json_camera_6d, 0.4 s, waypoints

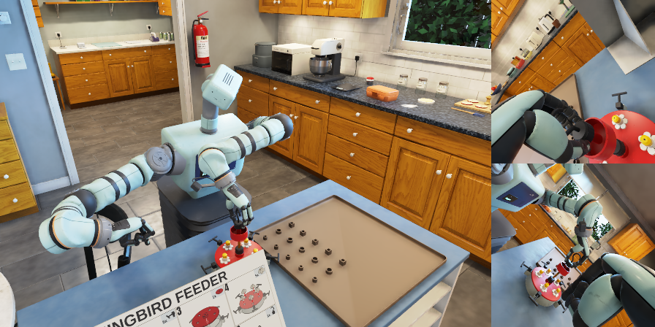R -248 198 840, 35 69 63, 74 -62 27, 0, tips 18 37 68, 14 40 105, 5 37 63. L -17 172 979, 4 89 45, -82 -23 53, 17, tips 12 -23 104, 19 -55 106, 5 -50 105. Base. Camera 752, -1 -89 -45
{"right": {"position": [-0.248, 0.198, 0.840], "rotation": [-0.575, -0.367, 0.731, 0.738, -0.619, 0.270], "gripper": 0.000, "thumb": [0.018, 0.037, 0.068], "index": [0.014, 0.040, 0.105], "middle": [0.005, 0.037, 0.063]}, "left": {"position": [-0.017, 0.172, 0.979], "rotation": [-0.577, 0.389, -0.718, -0.815, -0.230, 0.531], "gripper": 0.017, "thumb": [0.012, -0.023, 0.104], "index": [0.019, -0.055, 0.106], "middle": [0.005, -0.050, 0.105]}, "base": [0.000, 0.000, 0.000]}

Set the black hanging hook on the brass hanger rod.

{"right": {"position": [-0.248, 0.197, 0.841], "rotation": [-0.575, -0.366, 0.732, 0.738, -0.618, 0.271], "gripper": 0.000, "thumb": [0.018, 0.037, 0.067], "index": [0.014, 0.040, 0.104], "middle": [0.005, 0.037, 0.063]}, "left": {"position": [-0.017, 0.170, 0.979], "rotation": [-0.577, 0.387, -0.719, -0.816, -0.229, 0.531], "gripper": 0.002, "thumb": [0.014, -0.033, 0.102], "index": [0.018, -0.046, 0.103], "middle": [0.006, -0.049, 0.104]}, "base": [0.000, 0.000, 0.000]}
